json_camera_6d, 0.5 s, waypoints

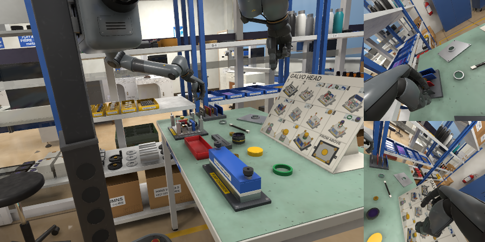R 325 -195 785, 8 96 27, 58 -26 77, 23, tips 17 19 124, 26 73 125, 6 44 75, -13 40 67. L 95 -131 1271, 9 96 27, -78 23 -58, 12, tips 17 -32 123, 25 -62 125, 6 -61 124, -13 -40 67. Base. Camera 377, -8 -96 -28
{"right": {"position": [0.325, -0.195, 0.785], "rotation": [-0.808, -0.096, 0.581, 0.584, -0.260, 0.769], "gripper": 0.023, "thumb": [0.017, 0.019, 0.124], "index": [0.026, 0.073, 0.125], "middle": [0.006, 0.044, 0.075], "ring": [-0.013, 0.040, 0.067]}, "left": {"position": [0.095, -0.131, 1.271], "rotation": [0.615, 0.158, -0.773, -0.784, 0.233, -0.576], "gripper": 0.012, "thumb": [0.017, -0.032, 0.123], "index": [0.025, -0.062, 0.125], "middle": [0.006, -0.061, 0.124], "ring": [-0.013, -0.040, 0.067]}, "base": [0.000, 0.000, 0.000]}

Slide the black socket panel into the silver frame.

{"right": {"position": [0.324, -0.196, 0.785], "rotation": [-0.808, -0.095, 0.582, 0.584, -0.261, 0.769], "gripper": 0.023, "thumb": [0.017, 0.019, 0.124], "index": [0.026, 0.073, 0.125], "middle": [0.006, 0.043, 0.074], "ring": [-0.013, 0.040, 0.067]}, "left": {"position": [0.117, -0.116, 1.362], "rotation": [0.222, 0.241, -0.945, -0.970, 0.154, -0.189], "gripper": 0.012, "thumb": [0.017, -0.032, 0.123], "index": [0.024, -0.062, 0.125], "middle": [0.006, -0.062, 0.124], "ring": [-0.013, -0.040, 0.067]}, "base": [0.000, 0.000, 0.000]}
